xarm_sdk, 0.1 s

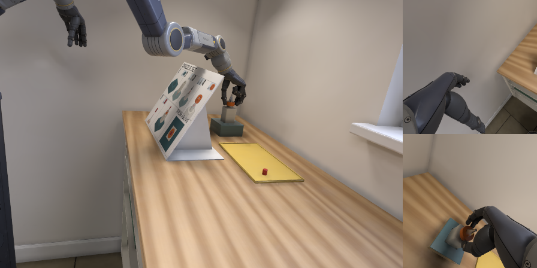R 674 -340 974, 0 0 -100, 76 -66 0, 38, tips 14 20 124, 24 74 125, 7 73 125, -9 40 59, -22 40 53. L 386 200 1131, 0 -1 -100, -91 -42 0, 96, tips 15 12 123, 21 -106 124, 4 -106 125, -13 -107 122, -28 -104 102. Base. Camera -421 -699 1184, 88 38 -30, 43 -90 12
right.set_servo_cartesian([674.0, -340.2, 974.1, 180.0, 0.1, 49.1])
right.set_gripper_position(336)
right.move_thumb(13.9, 20.2, 124.3)
right.move_index(24.5, 73.6, 125.3)
right.move_middle(6.8, 72.7, 125.0)
right.move_ring(-9.1, 39.8, 58.8)
right.move_little(-21.6, 39.6, 53.4)
left.set_servo_cartesian([385.8, 199.6, 1131.4, 179.8, -0.3, -65.2])
left.set_gripper_position(850)
left.move_thumb(15.1, 12.0, 123.1)
left.move_index(21.1, -105.7, 124.2)
left.move_middle(4.0, -106.2, 125.3)
left.move_ring(-12.5, -106.9, 121.5)
left.move_little(-28.1, -104.4, 102.2)
base.move(0.0, 0.0, 0.0)

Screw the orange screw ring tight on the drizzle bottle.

right.set_servo_cartesian([674.2, -339.8, 973.7, 180.0, 0.2, 71.1])
right.set_gripper_position(375)
right.move_thumb(14.1, 17.5, 124.3)
right.move_index(23.6, 74.7, 125.2)
right.move_middle(6.7, 74.7, 125.0)
right.move_ring(-10.1, 39.8, 61.5)
right.move_little(-20.6, 39.6, 57.4)
left.set_servo_cartesian([386.4, 199.0, 1131.4, 179.8, -0.2, -65.2])
base.move(0.0, 0.1, 0.0)
